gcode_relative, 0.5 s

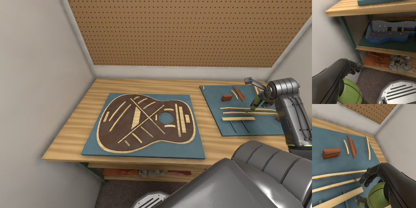R 210 -689 978, 1 0 -100, 27 -96 0, 28, tips 15 25 125, 24 68 125, 6 68 125, -10 40 66, -21 39 59. L 145 220 773, -8 -38 -92, -98 -13 14, 96, tips 15 12 123, 21 -106 124, 4 -106 125, -13 -107 122, -28 -104 102. Base. Head -29 46. Camera 90 -40 1433, 61 -33 -72, -48 -88 0

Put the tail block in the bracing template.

T1 G91 G1 X-70.5 Y-94.7 Z1.9 A-0.3 B0.2 C-10.3 S28.2
